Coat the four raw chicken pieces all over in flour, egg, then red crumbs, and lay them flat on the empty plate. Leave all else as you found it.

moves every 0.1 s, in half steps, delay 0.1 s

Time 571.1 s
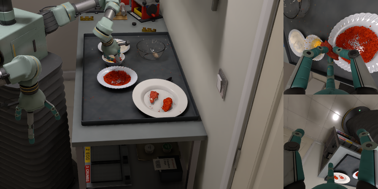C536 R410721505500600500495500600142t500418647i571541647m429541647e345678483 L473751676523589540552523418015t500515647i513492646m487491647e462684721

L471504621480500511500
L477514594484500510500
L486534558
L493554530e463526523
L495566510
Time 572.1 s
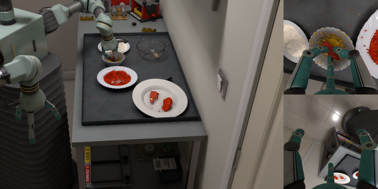C536 R410721505500600500495500600142t500418647i571541647m429541647e346678483 L468765700515595526551515415015t500515647i513492646m487491647e431703749

L500516506498500501500
L501510508502500499500
L502506512503500497500
L502504512505500496500
L504504513505500496500
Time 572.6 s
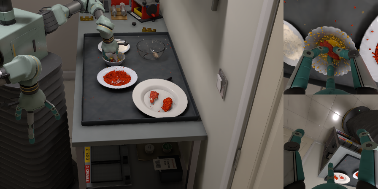C536 R410721505500600500495500600142t500418647i571541647m429541647e346678483 L469769701515596525551515415014t500515647i513492646m487491647e430703750

L508502510507500496500
L510502509
Le513488496
L501500502500500500500
L494500496497500503500
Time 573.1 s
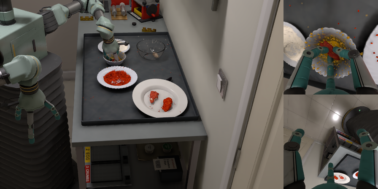C536 R410721505500600500495500600142t500418647i571541647m429541647e346678483 L470769703517594528551516415014t500515647i513492646m487491647e431703749

L493498492495500504500
L491498492493500504500
L492498494
hold
hold
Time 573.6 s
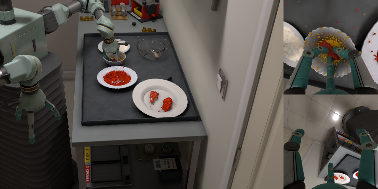C536 R410721505500600500495500600142t500418647i571541647m429541647e346678483 L469769702515596525551515415014t500515647i513492646m487491647e430702750

hold
hold
hold
hold
hold
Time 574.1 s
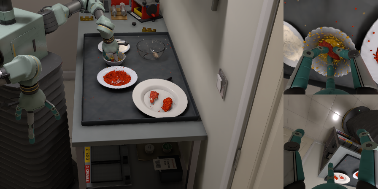C536 R410721505500600500495500600142t500418647i571541647m429541647e346678483 L469769702515596525551514415014t500515647i513492646m487491647e430702750

L497494499
L497488499
L497476497
L494460496
L494438494
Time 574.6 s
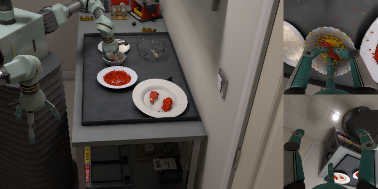C536 R410721505500600500495500600142t500418647i571541647m429541647e346678483 L469768701515596525550514415014t500515647i513492646m487491647e430702750

L496418493
L496414480504500499500
L495422461506500498500
L494446426511500494500
L496470394516498492500
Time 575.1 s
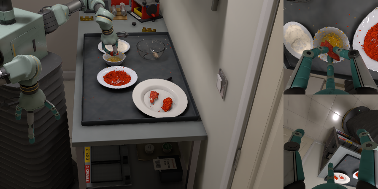C536 R410720505500600500495500600142t500418647i571541647m429541647e346678483 L468754699516595526551515415014t500515647i513492646m487491647e433700748

L497486370520498491500
L495496358520500489500
L489506360520500489500e652448306
L486518372517502488500e624454304
L488538403514500491500e589472337
